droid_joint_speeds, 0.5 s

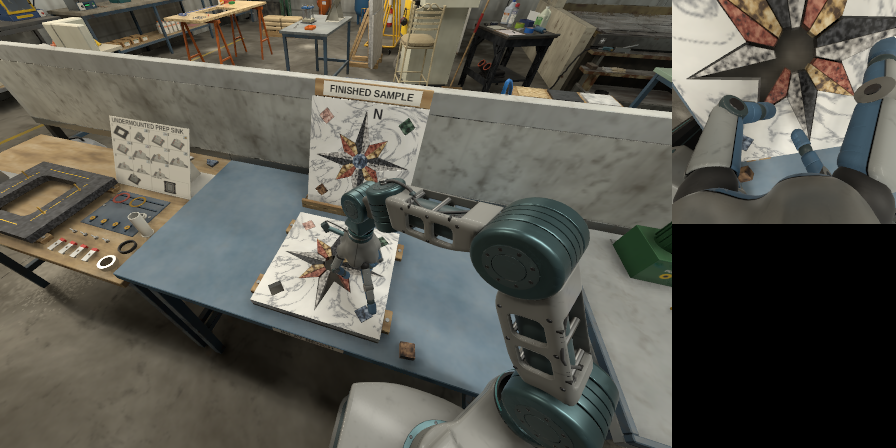R joints 40 -98 28 91 0 61 115, 409 252 74, 0 -1 -100, 54 -84 0, 37, tips 0 -28 157, 122 0 140, 0 28 158, -122 0 140. Torso joints 561. Base. Camera 16 187 692, 65 21 -73, 30 -95 0

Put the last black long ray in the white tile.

[0.43, 0.13, -0.07, 0.12, 0.00, -0.05, -1.66, 0.77, 0.000, 0.000, 0.000, 0.003, 0.000, 0.000, 0.000, 0.000, 0.000, -0.002, 0.000, -0.003, 0.002, 0.000, 0.000, 0.000]
